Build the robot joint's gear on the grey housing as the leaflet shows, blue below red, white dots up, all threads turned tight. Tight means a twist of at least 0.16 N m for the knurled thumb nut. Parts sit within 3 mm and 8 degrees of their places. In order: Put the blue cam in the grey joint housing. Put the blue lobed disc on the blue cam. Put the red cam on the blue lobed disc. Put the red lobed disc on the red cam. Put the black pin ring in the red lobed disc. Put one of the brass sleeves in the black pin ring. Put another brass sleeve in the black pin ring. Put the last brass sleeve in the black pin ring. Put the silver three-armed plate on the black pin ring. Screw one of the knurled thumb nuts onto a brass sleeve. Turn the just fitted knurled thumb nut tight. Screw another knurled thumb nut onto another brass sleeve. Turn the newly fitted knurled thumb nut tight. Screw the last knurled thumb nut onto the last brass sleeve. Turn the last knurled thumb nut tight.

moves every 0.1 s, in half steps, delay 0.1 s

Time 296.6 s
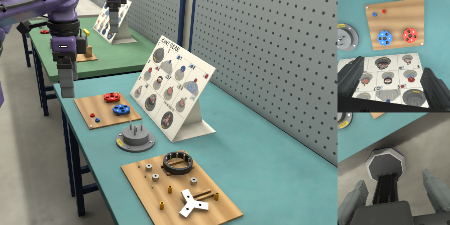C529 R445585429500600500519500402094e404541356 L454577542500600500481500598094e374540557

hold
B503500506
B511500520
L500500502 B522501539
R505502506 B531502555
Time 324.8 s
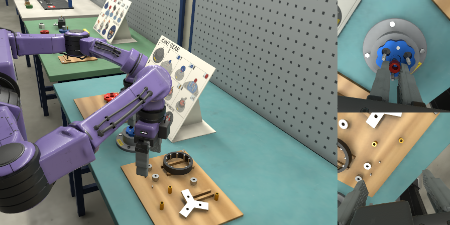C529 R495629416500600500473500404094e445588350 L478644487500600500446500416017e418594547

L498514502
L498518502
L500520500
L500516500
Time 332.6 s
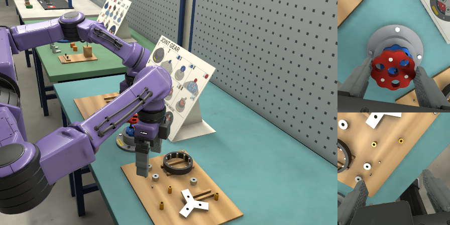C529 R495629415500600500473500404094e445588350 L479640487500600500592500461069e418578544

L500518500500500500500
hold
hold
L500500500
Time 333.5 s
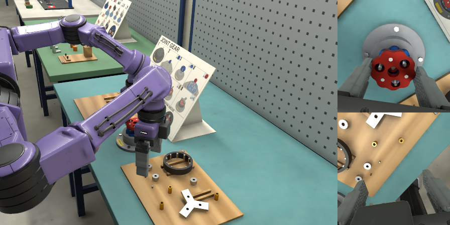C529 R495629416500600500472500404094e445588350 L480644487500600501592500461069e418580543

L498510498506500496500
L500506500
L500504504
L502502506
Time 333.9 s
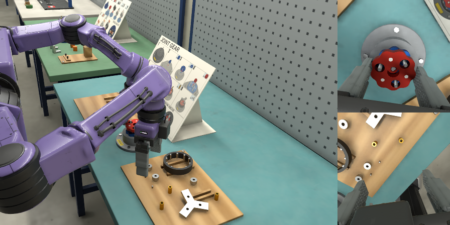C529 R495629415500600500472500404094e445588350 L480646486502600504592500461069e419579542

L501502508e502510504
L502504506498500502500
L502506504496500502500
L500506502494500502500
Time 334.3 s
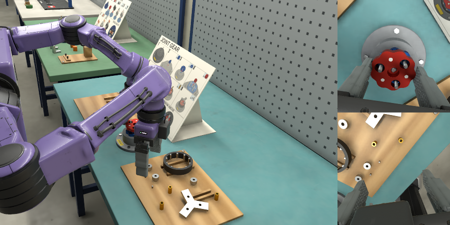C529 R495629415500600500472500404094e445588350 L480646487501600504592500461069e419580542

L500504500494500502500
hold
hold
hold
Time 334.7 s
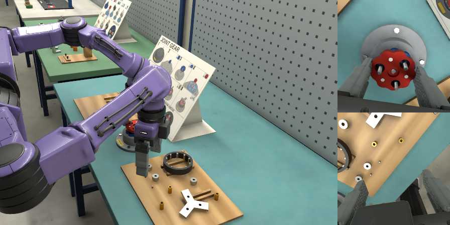C529 R495629415500600500472500404094e445588350 L480647487500600501592500461069e419582543

hold
R509504515500506500500 L498502498
R521508532500514500500 L498506498
R539516557500524500500
R554522581500534500500 L500506500498500502510
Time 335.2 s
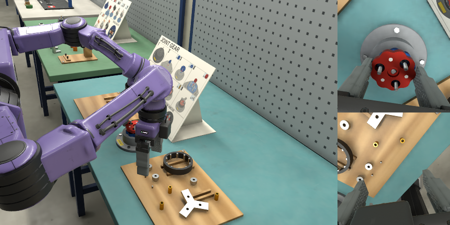C529 R496629417500600500471500404094e446585351 L480647487500600501592500461069e419582543

R566526600500540498500 L500504500498500502507
R571530610502546498500 L500498500
R573534614502548498500 L500482502500500500500
R569540610504546498500 L498462502
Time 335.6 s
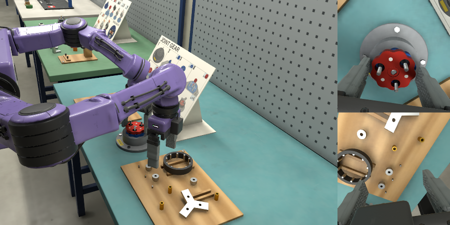C529 R503632427499600499456498410094e456573362 L480648486500600500592500461076e419583543

R557550593502538498500 L493436507
R542558572502530498500 L485420515e484458519
R528562546502520498500 L465426541e470458552
R518558530502514498500 L440444567e455466583
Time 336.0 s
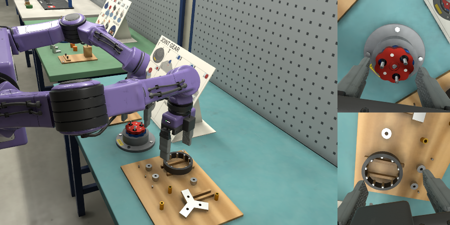C529 R514640444499600499436499424094e465569378 L479641487500600500592500461076e418578544

R509542517 L420466594e437470607
L409478607e424478616
R502510504 L403484613e414484615
L400486614e405488611
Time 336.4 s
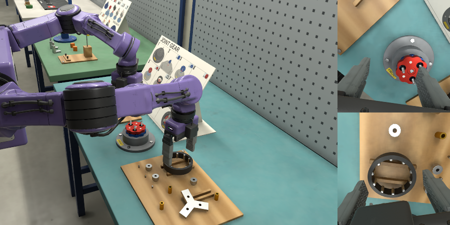C529 R516647447500600500431499428094e468572382 L470634499501600500592499461076e410573558

L401488612e397494604
L400488614e390500597
L400488614
L402488614
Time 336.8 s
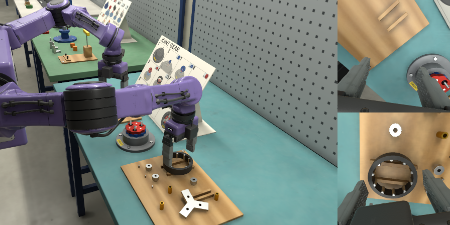C529 R516647447500600500431500428094e468572382 L455632515501600500592499461076e395572574

L405488611
L409490605e375516560
L421490588e390518545
L436494571e411520533
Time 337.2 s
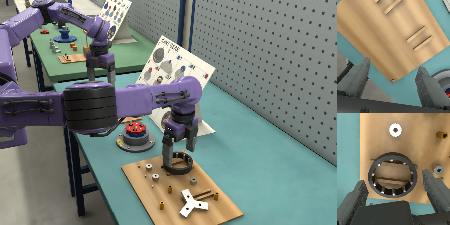C529 R516647447500600500431500428094e468572382 L441630532501600500592499461076e376573586

L458496545
hold
L491500509
hold
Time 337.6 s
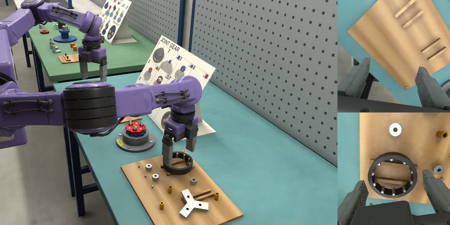C529 R516647448500600500431500428094e468572382 L433629541500600500592499461076e365575590

hold
hold
R498510506500498500500
R497522510
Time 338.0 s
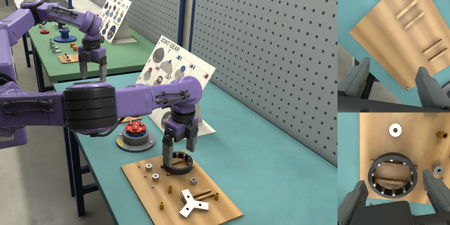C529 R516647447500600500431500428094e468572382 L433629541500600500592500461076e365575590

R497536510
R500540506500498500500
R500536502
R500526500
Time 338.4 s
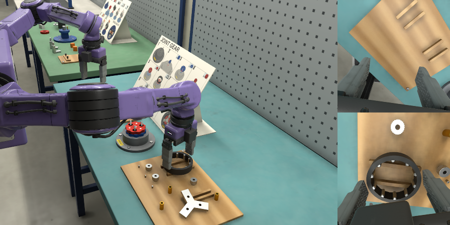C529 R516652449500600500432500427094e469573383 L433629541500600500592500461076e365575590

hold
hold
hold
R500502500500500500492
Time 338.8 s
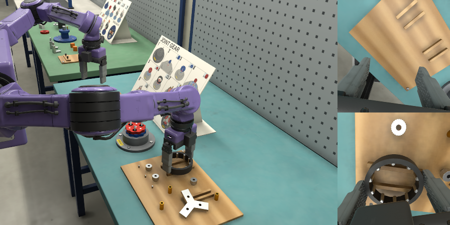C529 R516655449500600500432500427094e470574383 L433629541500600500592500461076e365575590

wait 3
R500500500500500500493
hold
hold
R500484500
R500464500
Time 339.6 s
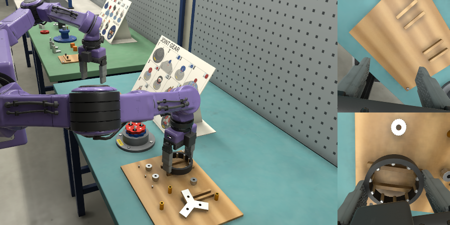C529 R516655449500600500432500427091e470574383 L433629541500600500592500461076e365575590

R500430500500502500500
R494404504500504500500
R476392522500508500500
R454402544500510500500
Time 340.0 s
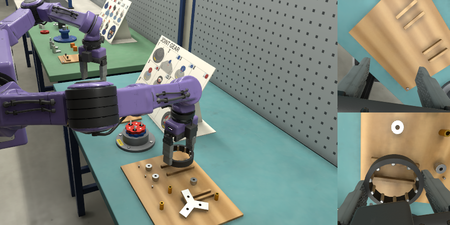C529 R516648449500600500432500427091e469572382 L433629541500600500592500461076e365575590

R432430571500512500500
R412460591500512500500
R401482602500514500500e511486543
R395492608500514500500
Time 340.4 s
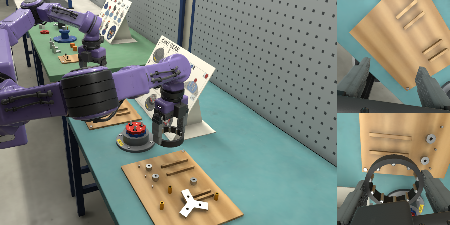C529 R506635459500600500427500432091e468566385 L433629541500600500592500461076e365575590

R393496608500514500500
R393498608502512500500
R397498602502512500500
R406502593502510500500
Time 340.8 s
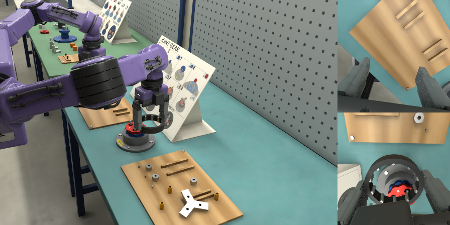C529 R491635475500600499422500437091e470564394 L433629541500600500592500461076e365575590

R430514571502508500500
R454528546
R476532524
R489530509
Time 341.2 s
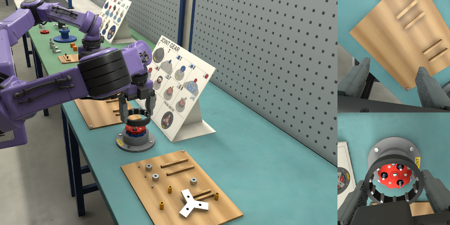C529 R480637485500600500420500440091e471564403 L433629541500600500592500461076e365575590

hold
hold
R500502500500500500500
hold
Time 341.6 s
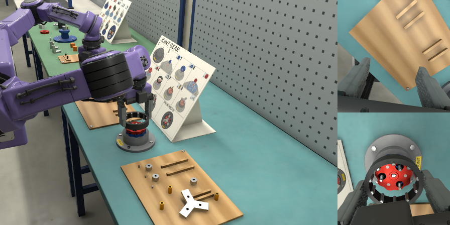C529 R479641486500600500420500440091e472565405 L433629541500600500592500461076e365575590

R500498500
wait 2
R500502500
R500506500
R500510500
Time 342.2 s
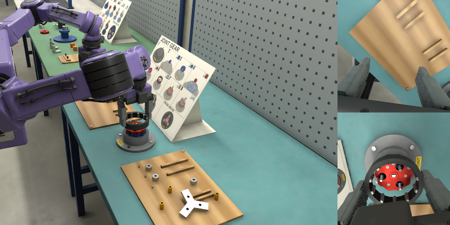C529 R479641486500600500420500441091e472565405 L433629541500600500592500461076e365576590

R500512500500502500500
R500514500
R500516500
R500518500
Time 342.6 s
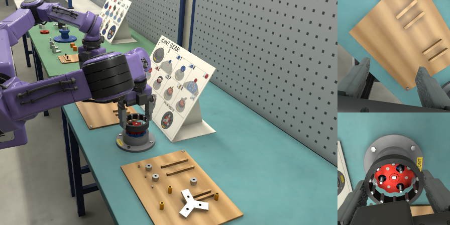C529 R480643486500600500419500441091e473566405 L433629541500600500592500461076e365576590

R500520500
R498526500
R498528500
R498522500
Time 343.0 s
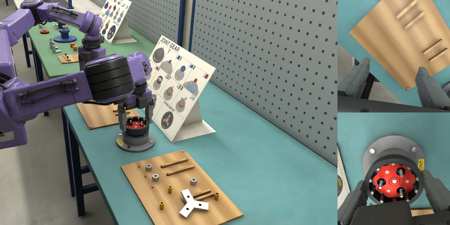C529 R480646486500600500419500441091e473568406 L433629541500600500592500461076e365576590

hold
hold
hold
hold
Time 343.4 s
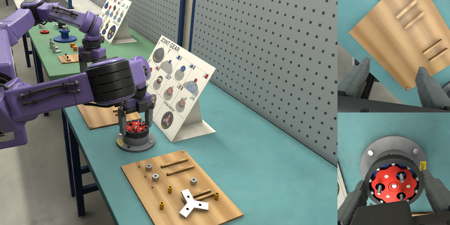C529 R480649486500600500419500441091e474569406 L433629541500600500592500461076e365576590

R500500500500500500510
hold
R500490500
R500474500
R500448496
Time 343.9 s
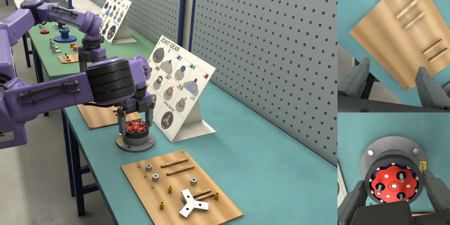C529 R480649486500600500419500441094e474569406 L433629541500600500592500461076e365575590

R503426492
R512424471500500500488
R527442440
R542468407500500500488
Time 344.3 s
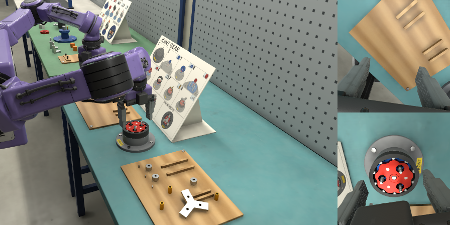C529 R480640485500600500419500441083e472565404 L433629541500600500592500461076e365576590

R552492384
R559504372500500502489
R561510368
R561512366498498500488
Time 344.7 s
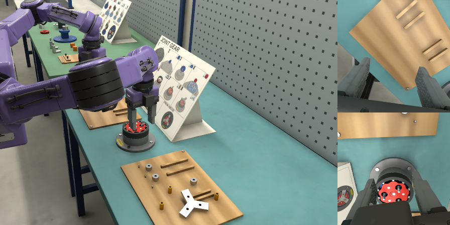C529 R486636473500600501419501441060e469565390 L433629541500600500592500461076e365576590

R561512366
R561514366498498500489
R559514364
R559516366498500500489
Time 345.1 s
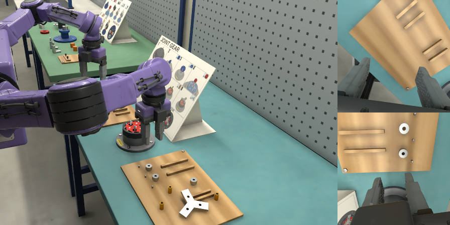C529 R495638453500600501419501441037e463569374 L433629541500600500592500461076e365576590

R559516366
R556524378498500500495
R548536398
R534548423
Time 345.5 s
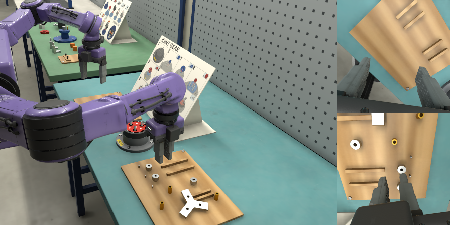C529 R505640431500600501420501441021e457575363 L433629541500600500592500461076e365576590

R524556448
R515550469
R507534485
hold
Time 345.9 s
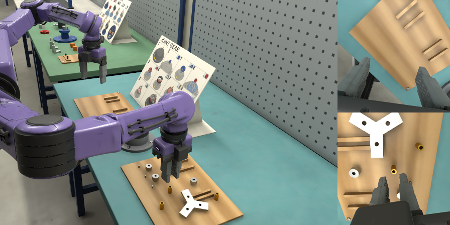C529 R509647422500600501420500440021e455579359 L433629541500600500592500461076e365576590

R500506498
hold
hold
R498510502
R498520502
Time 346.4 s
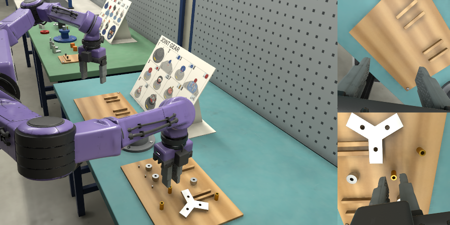C529 R510650421500600500420500440021e455580359 L433629541500600500592500461076e365576590

R498530502
R500532502
R500528500
R500518500
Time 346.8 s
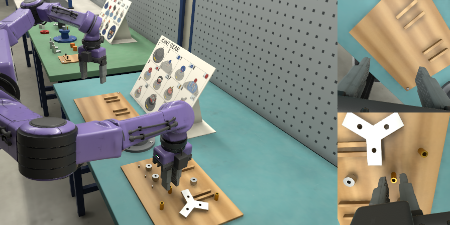C529 R510652421500600500420500440021e455580359 L433629541500600500592500461076e365576590

R500510500
hold
hold
R500500500500500500486
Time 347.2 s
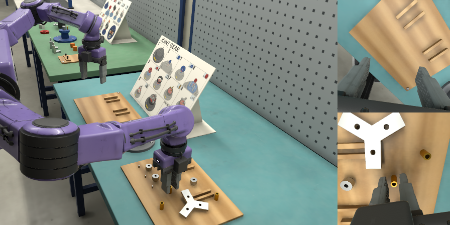C529 R510656421500600500420500440021e456581360 L433629541500600500592500461076e365576590

hold
hold
hold
hold
hold
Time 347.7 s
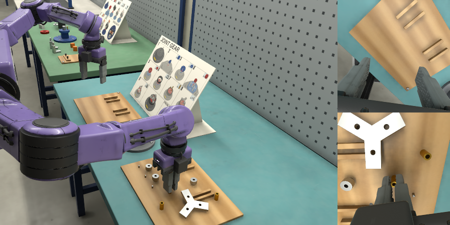C529 R510656421500600500420500440009e456581360 L433629541500600500592500461076e365576590

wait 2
R500484500
R500464500
R500432500
R498406502
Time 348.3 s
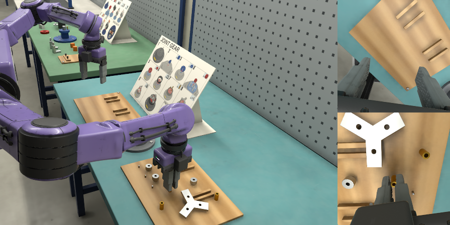C529 R510653421500600500420500440010e456580360 L433629541500600500592500461076e365576590

R493388515
R485386535
R474408568
R462440599e530456549
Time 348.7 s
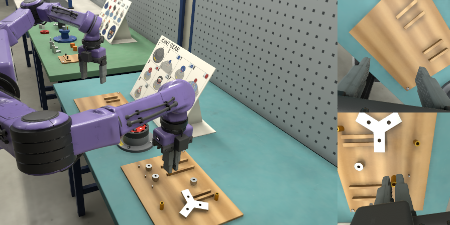C529 R509637423500600500420501440010e454577359 L433629541500600500592500461076e365576590

R454470623
R449488636
R447496640
R444500642
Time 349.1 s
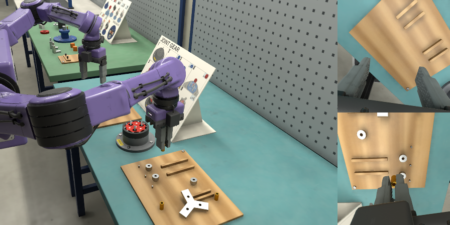C529 R503632441500600499420500440010e459570367 L433629541500600500592500461076e365575590

R444500644
R444502644
R446500644
R446502642
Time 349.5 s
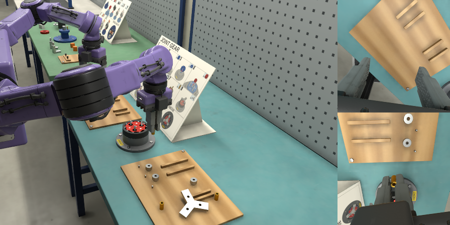C529 R494632462500600499420499440010e466565382 L433629541500600500592500461076e365575590

R447500638
R451504629
R460514601
R474526570
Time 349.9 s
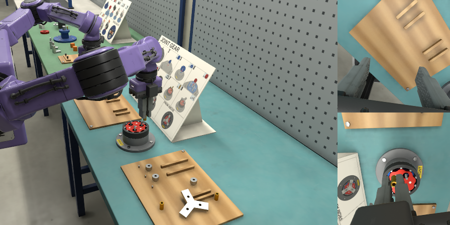C529 R487632482500600499420499440010e470562399 L433629541500600500592500461076e365575590

R485530539
R495528518
R498520506
hold
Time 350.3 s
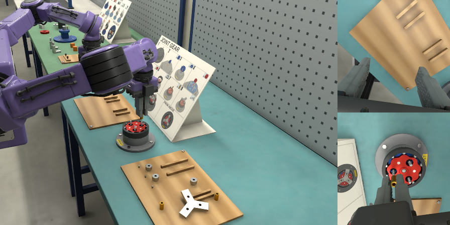C529 R484636489500600500420500440010e471563407 L433629541500600500592500461076e365575590

hold
hold
hold
R502504498
R502510498
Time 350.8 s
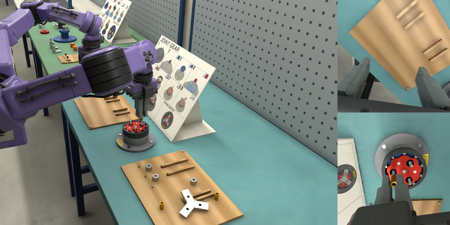C529 R484637489500600500420500440010e472564407 L433629541500600500592500461076e365575590

R502514498
R502518500
R502520498502500500500
R502522496504500502500
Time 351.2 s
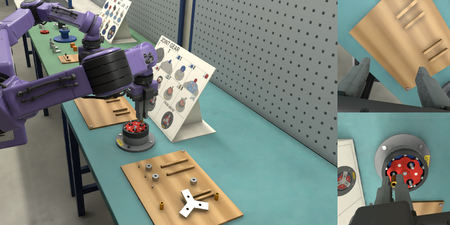C529 R484639488500600500420500440010e472565408 L433629541500600500592500461076e365575590

R502522496
R502522496
R500522498500500500500
R500522498498500498500
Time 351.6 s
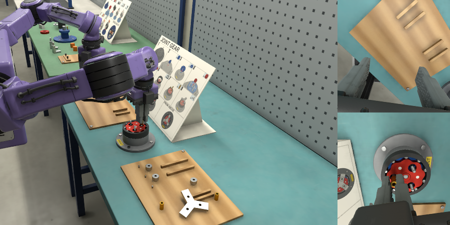C529 R485642488499600502420500440010e473567407 L433629541500600500592500461076e365575590

R500522500496500498500
R500526500
R500526500496500500500
hold
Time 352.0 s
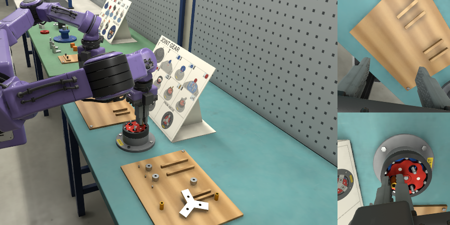C529 R484643489500600501420501440011e473567408 L432629541500600500592500461076e365575590

hold
hold
hold
hold
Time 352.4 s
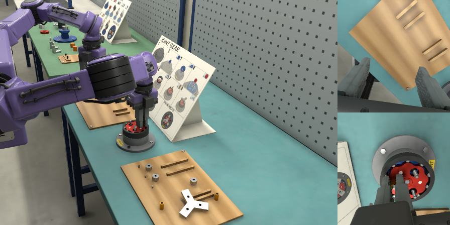C529 R485646488500600500420500440010e473568408 L433629541500600500592500461076e365576590

hold
R500500500500500500506
R500500500
hold
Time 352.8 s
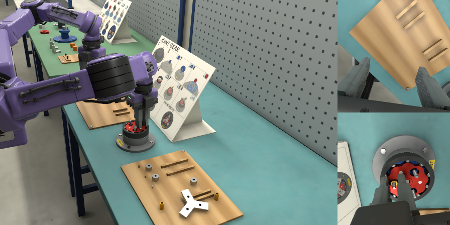C529 R485646488500600500420500440016e473568408 L433629541500600500592500461076e365575590

hold
hold
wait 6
R500478500
R500458496
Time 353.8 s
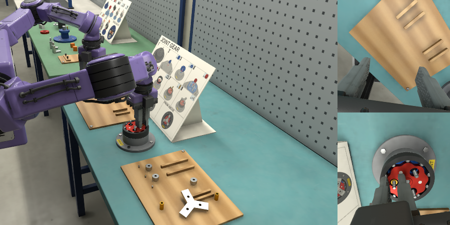C529 R485646489500600500420500440016e473568408 L433629541500600500592500461076e365575590

R506440474
R512438447
R521454409
R528478378
